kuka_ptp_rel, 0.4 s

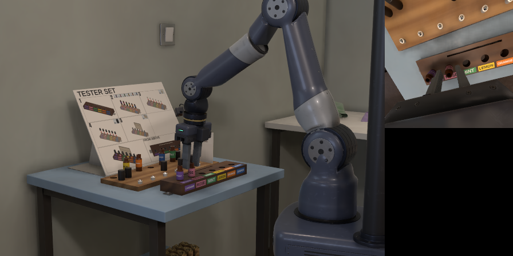R joints 13 25 99 -1 50 7, 462 -94 872, 10 -3 -99, -33 -94 0, 34. Torso joints 410. Base. Camera -87 1387 1240, 34 -93 -16, -94 -35 0

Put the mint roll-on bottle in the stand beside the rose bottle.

PTP_REL {A1 4.32, A2 -1.69, A3 -10.60, A4 1.98, A5 12.17, A6 -16.59}
